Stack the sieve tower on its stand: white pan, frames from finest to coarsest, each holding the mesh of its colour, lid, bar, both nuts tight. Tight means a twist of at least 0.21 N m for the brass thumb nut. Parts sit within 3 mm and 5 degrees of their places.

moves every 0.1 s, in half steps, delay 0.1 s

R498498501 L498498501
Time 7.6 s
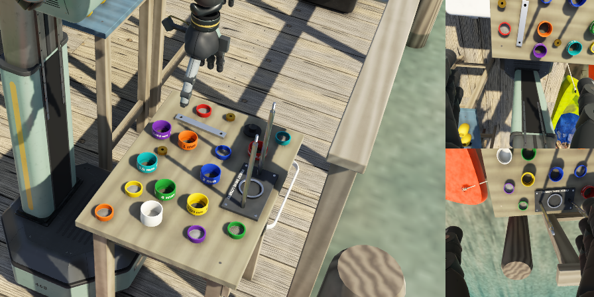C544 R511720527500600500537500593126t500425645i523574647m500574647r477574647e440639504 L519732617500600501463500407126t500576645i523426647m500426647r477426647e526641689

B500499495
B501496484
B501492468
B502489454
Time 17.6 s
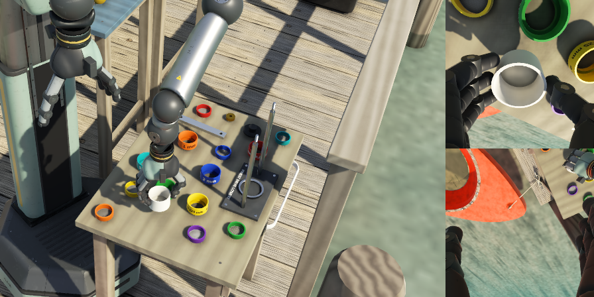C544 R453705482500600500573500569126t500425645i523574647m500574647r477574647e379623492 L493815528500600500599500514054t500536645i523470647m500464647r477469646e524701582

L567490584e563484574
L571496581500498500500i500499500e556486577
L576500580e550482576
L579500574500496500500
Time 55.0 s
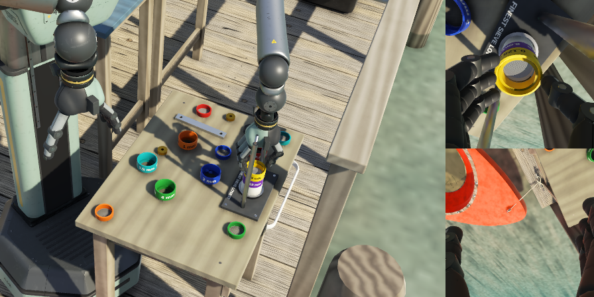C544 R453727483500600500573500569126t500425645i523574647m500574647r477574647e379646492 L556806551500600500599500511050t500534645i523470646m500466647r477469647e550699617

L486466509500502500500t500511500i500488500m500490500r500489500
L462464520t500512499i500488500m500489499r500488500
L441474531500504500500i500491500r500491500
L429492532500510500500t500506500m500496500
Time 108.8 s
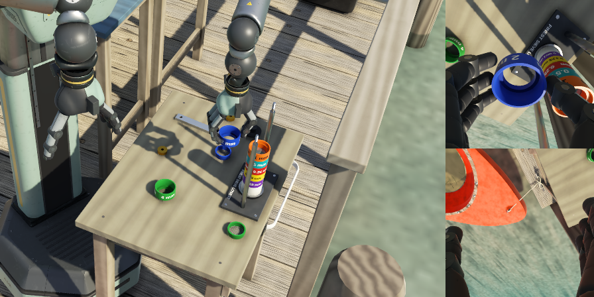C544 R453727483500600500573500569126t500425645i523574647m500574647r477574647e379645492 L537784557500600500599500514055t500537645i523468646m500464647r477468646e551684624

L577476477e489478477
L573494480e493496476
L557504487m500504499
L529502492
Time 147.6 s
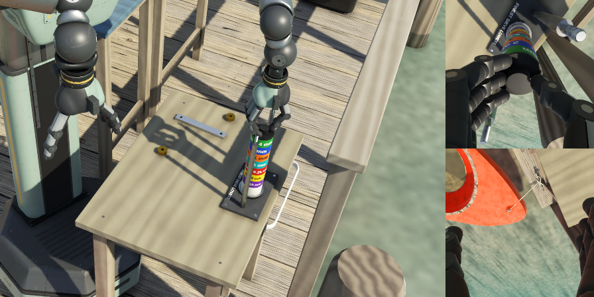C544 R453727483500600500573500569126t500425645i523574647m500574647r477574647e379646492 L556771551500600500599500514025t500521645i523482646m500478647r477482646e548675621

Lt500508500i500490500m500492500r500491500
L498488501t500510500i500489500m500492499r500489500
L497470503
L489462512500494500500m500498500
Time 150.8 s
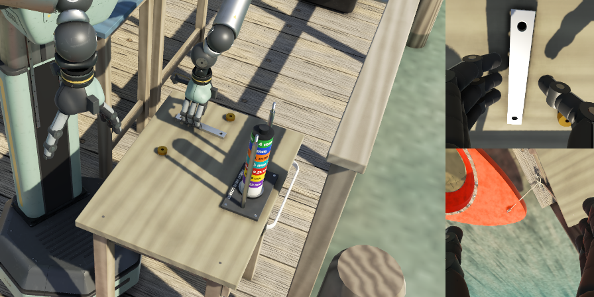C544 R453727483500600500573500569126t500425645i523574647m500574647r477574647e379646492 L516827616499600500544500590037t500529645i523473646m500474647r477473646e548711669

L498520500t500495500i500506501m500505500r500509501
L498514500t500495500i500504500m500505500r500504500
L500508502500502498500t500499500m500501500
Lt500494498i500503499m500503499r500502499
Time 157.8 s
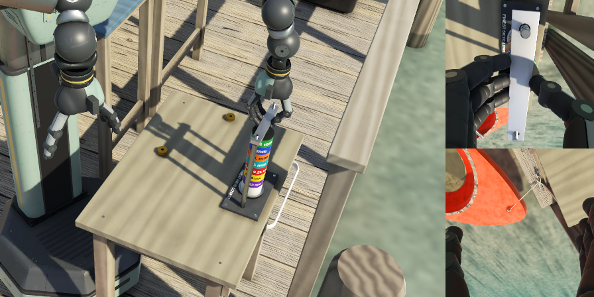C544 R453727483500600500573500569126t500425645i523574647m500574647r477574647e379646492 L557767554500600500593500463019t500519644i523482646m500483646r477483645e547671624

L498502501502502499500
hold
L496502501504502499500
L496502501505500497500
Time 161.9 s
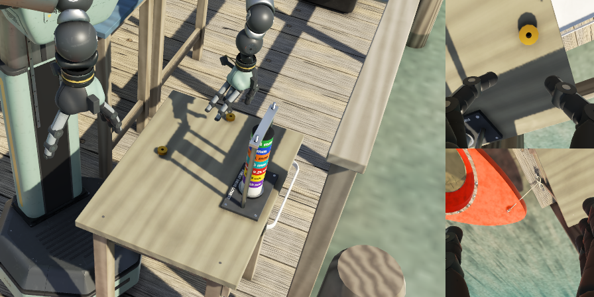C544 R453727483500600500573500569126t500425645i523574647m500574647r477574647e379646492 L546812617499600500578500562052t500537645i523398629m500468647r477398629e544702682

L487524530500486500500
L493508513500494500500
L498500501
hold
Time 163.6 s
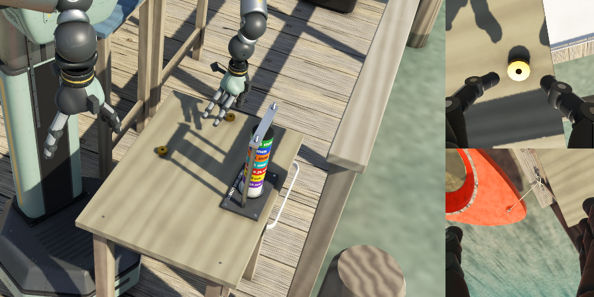C544 R453727483500600500573500569126t500425645i523574647m500574647r477574647e379646492 L543825626500600501567500574042t500531645i523398629m500471647r477397629e543705684

L498520500t500490497i500502501m500514496r500502502e503512495
L498514501t500497500i500500499m500502500r500500499e500512500
Lt500496500i500499499m500499501e500506500
Lt500496499i500499500m500506499r500500499
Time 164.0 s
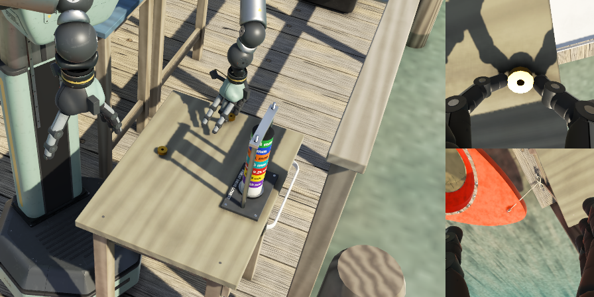C544 R453727483500600500573500569126t500425645i523574647m500574647r477574647e379646492 L543830626500600500567500574026t500523644i523399631m500480645r477399630e544708682

Lt500488496i500503503m500520493r500501501
Lt500483493i500506505m500528488r500503503
Lt500484494i500509507m500523490r500505504
L498494500i500507505m500521492r500506505
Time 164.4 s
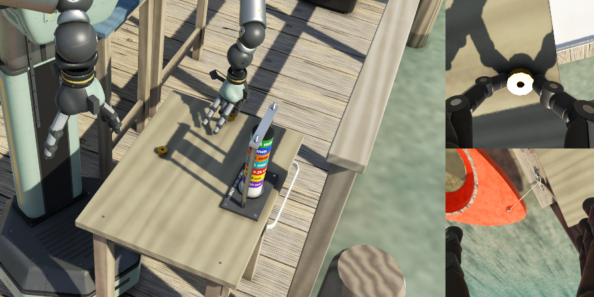C544 R453727483500600500573500569126t500425645i523574647m500574647r477574647e379646492 L543831626500600500567500574022t500522644i523402633m500482645r477403634e544708682

L503474497500494500500t500486496i500504503m500519493r500506504
L510450492498488500500t500487496m500518493r500504503
L518430486500478500500t500489497i500499499m500517494r500504502
L527416480500468500500t500490497m500516495r500504502
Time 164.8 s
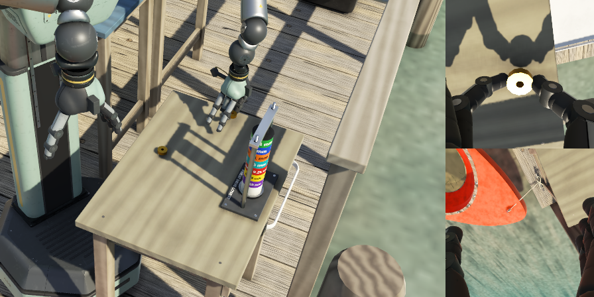C544 R453727483500600500573500569126t500425645i523574647m500574647r477574647e379646492 L543827626500600500565500576022t500521644i523412641m500481646r477409639e543706684

L533410475500464500500t500491497m500514495
L533414475500464500500t500492497m500513495r500505503
L533414473500464500500t500493498m500512496r500506503
L533418475502464500500m500511496e512478482
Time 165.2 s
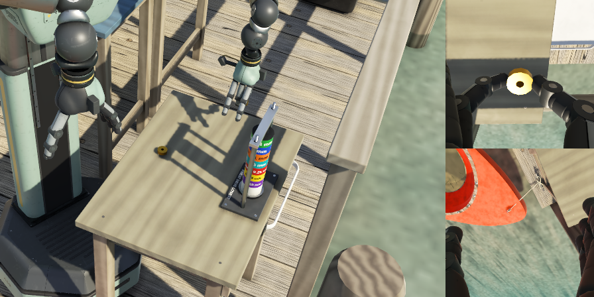C544 R453727483500600500573500569126t500425645i523574647m500574647r477574647e379646492 L551807620500600499543501591023t500521644i523415643m500481646r477414641e542702686

L531418472502462500500m500510496e515476479
L532420470500464500500t500494498m500510497r500503501e512480474
L530422470500464500500r500503501e513478472
L531420466500464500500e516466467
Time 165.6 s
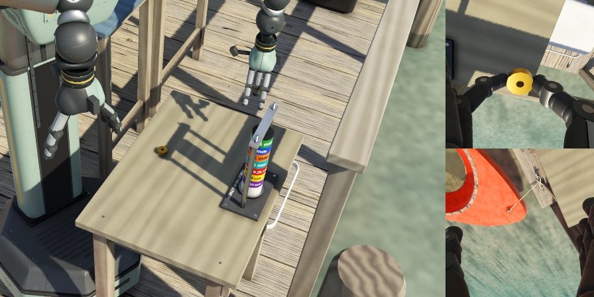C544 R453727483500600500573500569126t500425645i523574647m500574647r477574647e379646492 L558789614500600500516500599023t500522644i523415643m500481646r477420644e544698683

L530420462500464500500e516448457
L526424453500464500500e517436446
L525424438500464498500e517438436
L519432426500464498500e515434421
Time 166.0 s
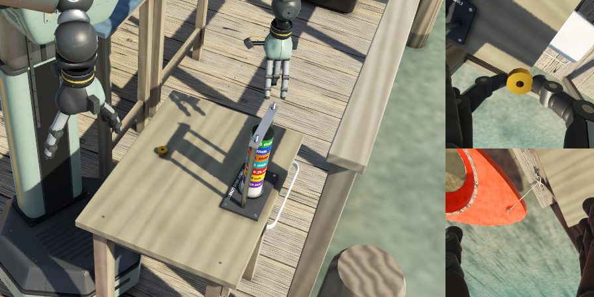C544 R453727483500600500573500569126t500425645i523574647m500574647r477574647e379646492 L565772605500600500488500599023t500522644i523415643m500480646r477422645e547688675

L511442412500468500500m500510497e509426408
L502450406500474500500e504428398
L494462404500478500500e497440399
L488470403498482500500e494456402
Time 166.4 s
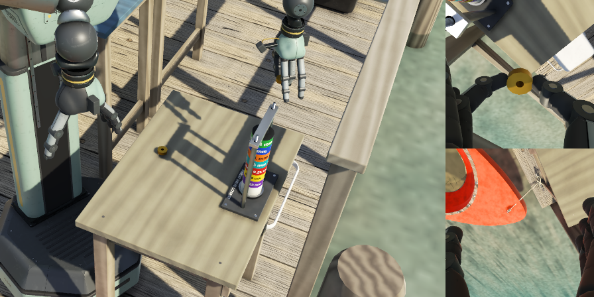C544 R453727483500600500573500569126t500425645i523574647m500574647r477574647e379646492 L568760587500600500464500593023t500522644i523415643m500480646r477422645e548672656

L487480423498486500500
L490488446500492500500
L494494474500496500500
L496496493
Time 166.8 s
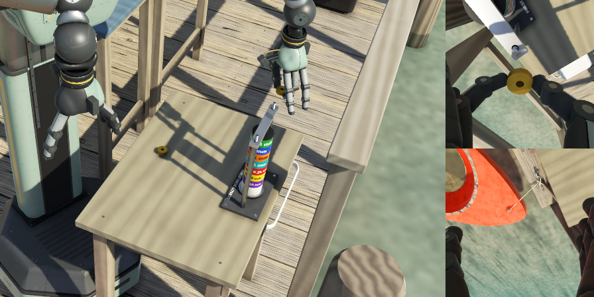C544 R453727483500600500573500569126t500425645i523574647m500574647r477574647e379646492 L566755571500600500454500589023t500522644i523415643m500480646r477422645e547666639

L498500501498500500500
hold
L496500501
L485508494
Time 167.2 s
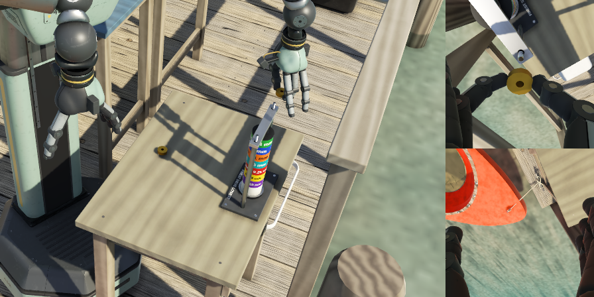C544 R453727483500600500573500569126t500425645i523574647m500574647r477574647e379646492 L566755568500600500453500589023t500522644i523415643m500480646r477422645e547666638

L476518488
L481518492
L492514498
L498512501
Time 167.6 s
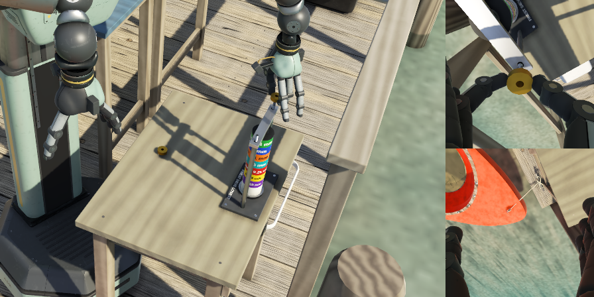C544 R453727483500600500573500569126t500425645i523574647m500574647r477574647e379646492 L563758566500600500453500589023t500522644i523415643m500480646r477422645e548668637

L498514501
L498514501
L498514501
L500512502
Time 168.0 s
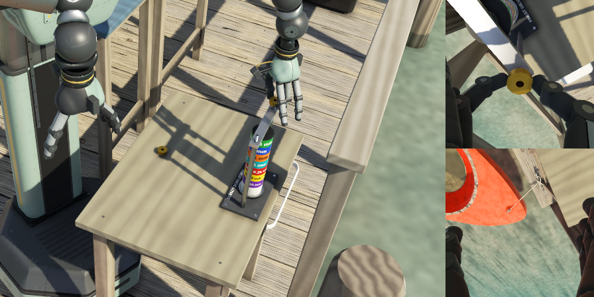C544 R453727483500600500573500569126t500425645i523574647m500574647r477574647e379646492 L562761566500600500454500589023t500522644i523415643m500480646r477422645e548669637

L500508502500506500500
L498502501500544500500e496492491
L498498501500584498500
L498500501500600498500
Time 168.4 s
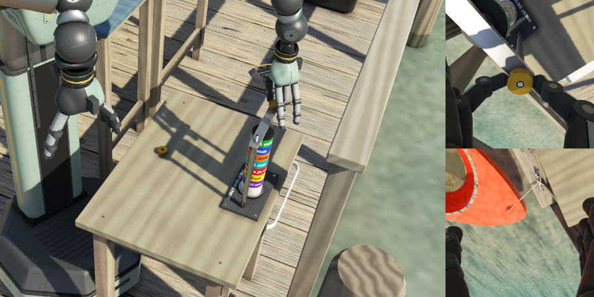C544 R453727483500600500573500569126t500425645i523574647m500574647r477574647e379646492 L562764566500600500466500594023t500522644i523415643m500481646r477422645e548669636

L498500501500604500500e494484490
L500498502500602500500
L500500500500606500500e500500492
L498500500500606500500
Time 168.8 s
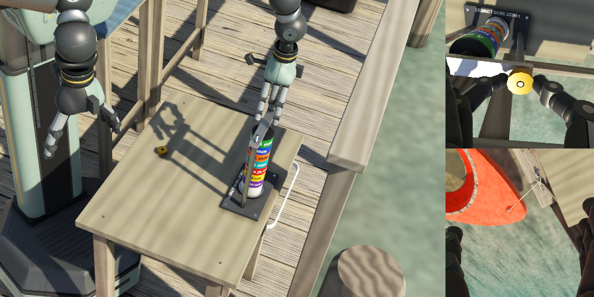C544 R453727483500600500573500569126t500425645i523574647m500574647r477574647e379646492 L562764567500600500541500591023t500522644i523415643m500481646r477422645e547666636

L500498500500604500500e501506494
L500498500500602498500
L498500500500602498500
L498498500500602500500e501504494
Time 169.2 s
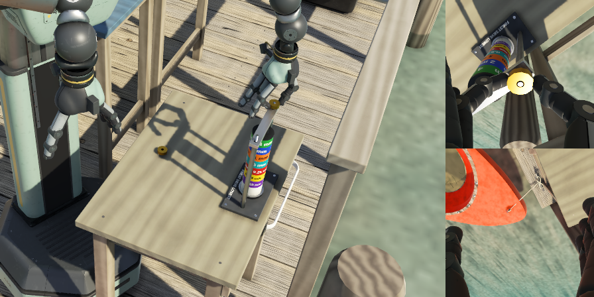C544 R453727483500600500573500569126t500425645i523574647m500574647r477574647e379646492 L562764567500600500590500543023t500522644i523415643m500481646r477422645e547666636

L498498500500604500500
L498500500500604500500e501504494
L498498500500602498500
L498498500500604500500
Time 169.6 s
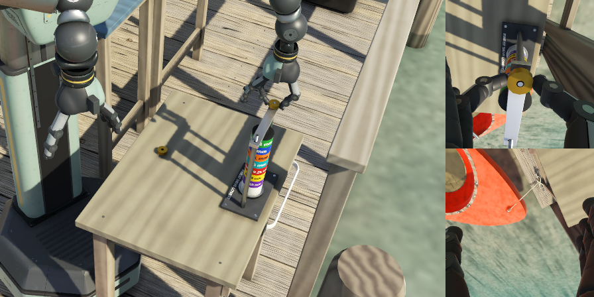C544 R453727483500600500573500569126t500425645i523574647m500574647r477574647e379646492 L562764567500600500591500458023t500522644i523415643m500481646r477422645e547666636

L496500499500604500500e503508495
L496498499500606500500
L496498499500606500500
L496498499500602498500e501506494
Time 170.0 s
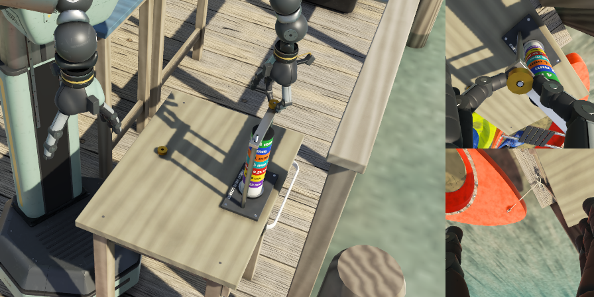C544 R453727483500600500573500569126t500425645i523574647m500574647r477574647e379646492 L563764567500600500533500406023t500522644i523415643m500481646r477422645e547666636

L496498499500604498500
L496500499500602500500e501506494
L496498501500604500500
L496498501500604500500m500511496
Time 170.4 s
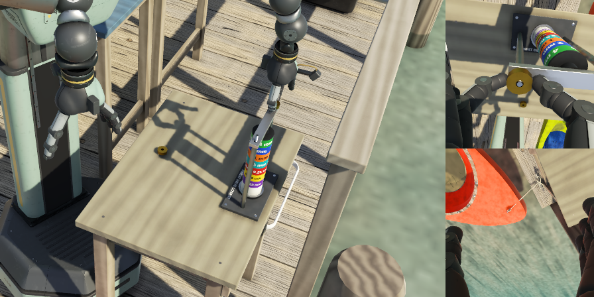C544 R453727483500600500573500569126t500425645i523574647m500574647r477574647e379646492 L563764567500600500456500410024t500521644i523415643m500480646r477422645e547666636

L496500501500602500500
L496498501500604500500e501504494
L498498501500598500500m500512496
L498500501500560500500t500493498m500514495
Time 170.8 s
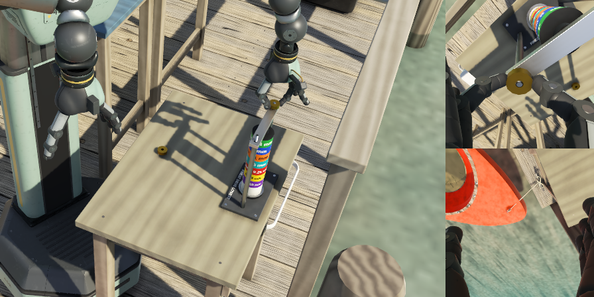C544 R453727483500600500573500569126t500425645i523574647m500574647r477574647e379646492 L563764567500600500405500467024t500521644i523415643m500480646r477422645e547665635

L498498501500520500500t500492498m500514495
L498498501500504500500
hold
Lt500494498i500497498m500511496
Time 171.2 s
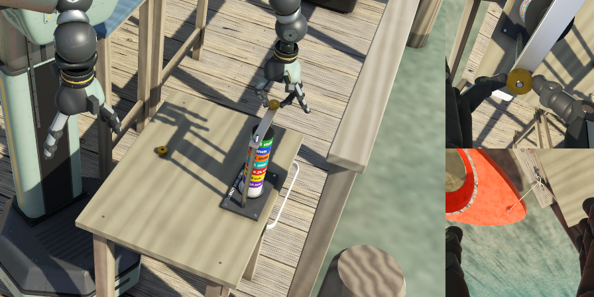C544 R453727483500600500573500569126t500425645i523574647m500574647r477574647e379646492 L563764567500600500400500494023t500521644i523415643m500480646r477422645e546665635

L498498501500502500500t500498499i500499499m500504499
L498498501500498500500t500501500i500499500m500499500
L498500501500458500500
L498500501500414500500t500501500i500498499
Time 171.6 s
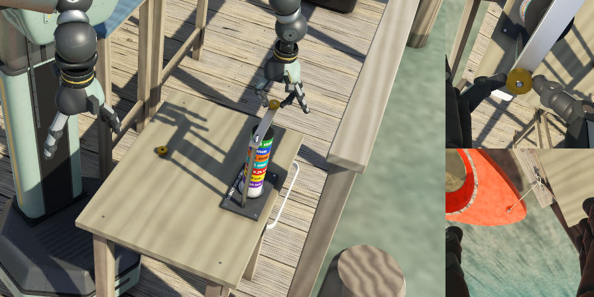C544 R453727483500600500573500569126t500425645i523574647m500574647r477574647e379646492 L563764567500600500401500489026t500522644i523417644m500479646r477422645e546665635

L497498503500396500500t500501500m500499500
L499498504500394500500t500504500i500497498m500497500r500495498
L498498501500394500500t500507500i500492495m500495500r500489494
L498498501500392500500i500493496m500495500r500486492
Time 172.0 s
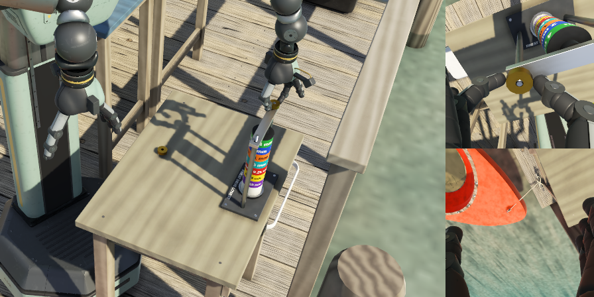C544 R453727483500600500573500569126t500425645i523574647m500574647r477574647e379646492 L562764567500600500429500430029t500524644i523415642m500477646r477421645e548669636

L498498501500392500500i500489492r500487492
L498498501500392500500i500493495r500489492e503510497
L498500501500394500500i500492494r500490493e497494493
L498498500499392498500i500493494r500493494
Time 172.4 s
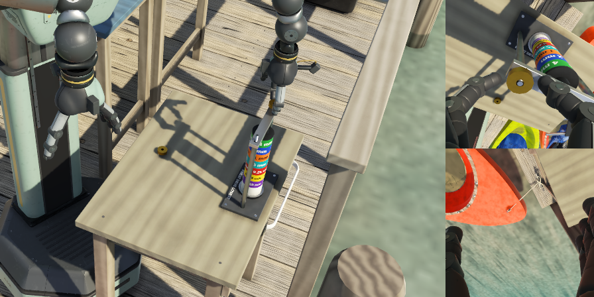C544 R453727483500600500573500569126t500425645i523574647m500574647r477574647e379646492 L562764567499600500503500400040t500529645i523405636m500472646r477406635e549672637

L498498501500394498500r500495496e503508497
L500498502500394500500i500496496e498496491
L500498500498392500500r500497497
L498498501498392500500i500496496e501504496
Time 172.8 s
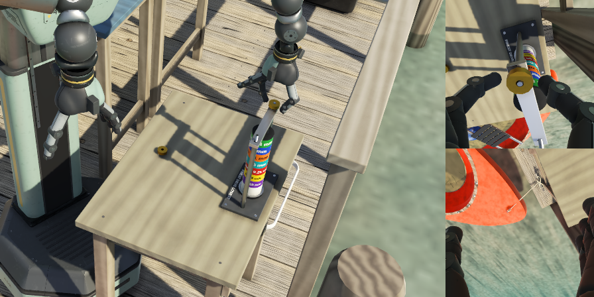C544 R453727483500600500573500569126t500425645i523574647m500574647r477574647e379646492 L563764567500600500581500442040t500530645i523401632m500472646r477399631e549672637

L497498503500394502500i500497498e498494491
L498496500500394500500r500497497
L498498501500392500500i500497497r500498498e501506494
L498500501500394500500e499498496
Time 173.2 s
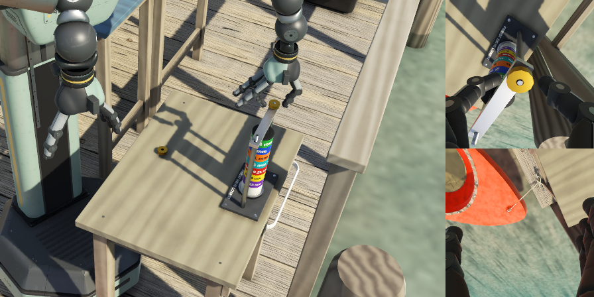C544 R453727483500600500573500569126t500425645i523574647m500574647r477574647e379646492 L563764566500600500600500510040t500530645i523399631m500472646r477400631e549672637

L498498501498394500500r500496496e499498494
L498498501498394500500r500496496
L498498501500392500500r500497497e499500494
L498498501500394500500e498496491
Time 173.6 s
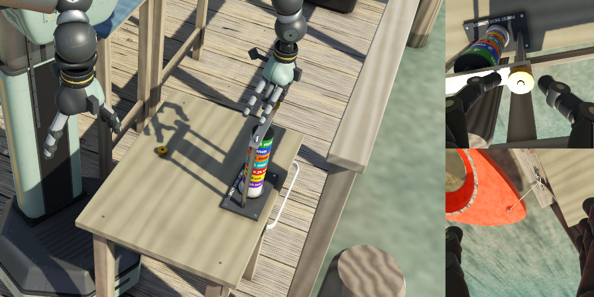C544 R453727483500600500573500569126t500425645i523574647m500574647r477574647e379646492 L562764567500600500553500585040t500530645i523397629m500472646r477400632e550673637

L498496500500392500500
L498498501500392500500r500497498e499498496
L500498502498392500500e497494495
L498498501498394500500r500497497
